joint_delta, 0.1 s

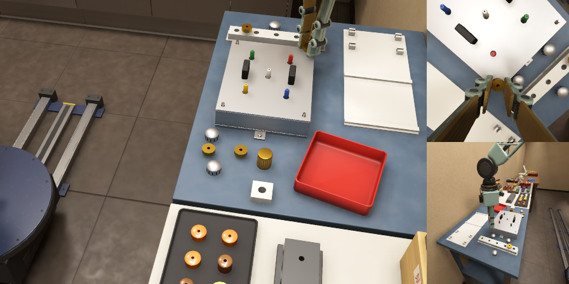R joints -10 62 70 0 48 -24, 988 175 76, 0 0 -100, -57 82 0, 25. Torso joints 227. Camera 916 -806 782, -10 66 -74, 99 17 1

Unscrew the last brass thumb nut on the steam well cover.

R500499498500502285489
